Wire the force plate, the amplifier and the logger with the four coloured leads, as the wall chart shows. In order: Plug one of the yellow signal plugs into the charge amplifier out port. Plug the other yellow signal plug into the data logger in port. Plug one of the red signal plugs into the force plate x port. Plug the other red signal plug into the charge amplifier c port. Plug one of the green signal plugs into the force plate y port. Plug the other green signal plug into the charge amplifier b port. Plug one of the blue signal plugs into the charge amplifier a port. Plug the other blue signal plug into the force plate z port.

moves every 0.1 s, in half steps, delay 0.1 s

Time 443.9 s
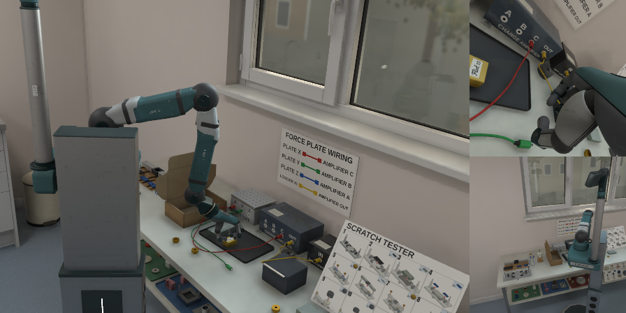C521 R508733627513597482597491523012t518528606i518566608m507544574e479595625

R495524450477486509500
R496532460483488508500
R496538472489492506500
R497538484495496503500
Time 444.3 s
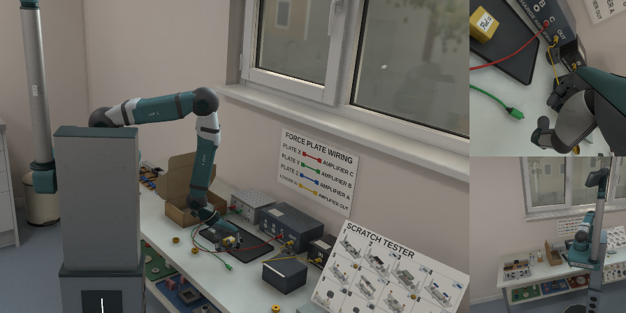C521 R507739617510594469594501534012t518528606i518566608m507544574e481600619

R501530494
R500516498
R500504500500500500500
hold
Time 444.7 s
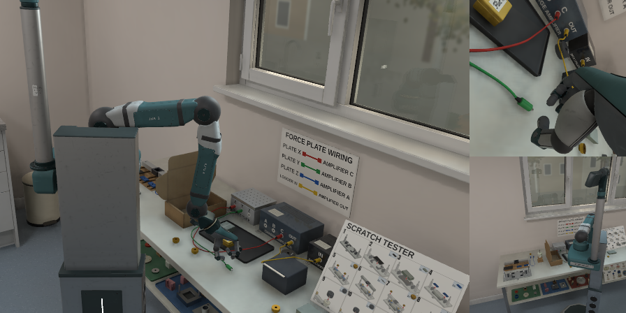C521 R507744615510594467594503535012t518528606i518566608m507544574e482605619

hold
R502514510500498500500
R504530520500494500500
R504538520
R503536514500496500500
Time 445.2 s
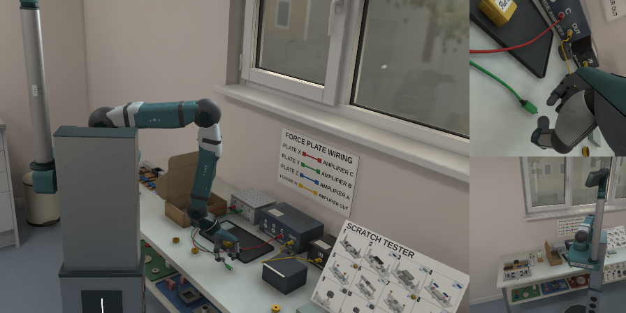C521 R507749618510594467593503537012t518528606i518566608m507544574e483610621

R502532508
R501528504
R500522502
R500514502
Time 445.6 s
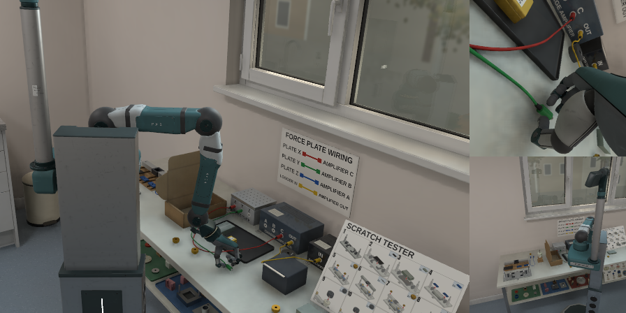C521 R508756619511594467592503538012t518528606i518566608m507544574e483616622

R498508500
hold
Ri499501501
hold
Rt500505500i500496501
